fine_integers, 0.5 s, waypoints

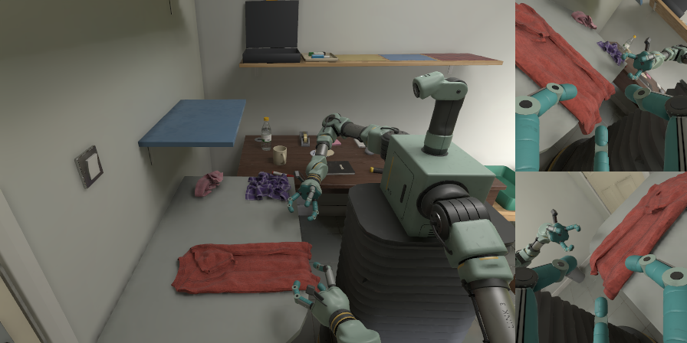R 378 -91 889, 31 93 -21, 28 -30 -91, 67, tips 0 -41 147, 36 21 146, -36 21 147. L 377 230 888, 31 -93 -21, -28 -30 91, 66, tips 0 41 146, 36 -21 146, -36 -20 146. Base. Camera 484 809 1543, 6 -88 -48, -100 -6 -2
37788,-9071,88864,-18102,-440,-4944,6663,0,-4132,14666,3601,2059,14629,-3553,2073,14654,37745,22978,88848,18102,-444,4914,6631,0,4095,14616,3595,-2058,14649,-3580,-2016,14614,0,0,0

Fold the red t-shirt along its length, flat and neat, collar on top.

33390,-9043,84043,-16138,-5251,-8899,6673,0,-4141,14664,3614,2057,14622,-3550,2053,14646,33397,22863,84044,16144,-5253,8925,6660,0,4104,14613,3608,-2056,14643,-3594,-2057,14604,-18,-2,-1
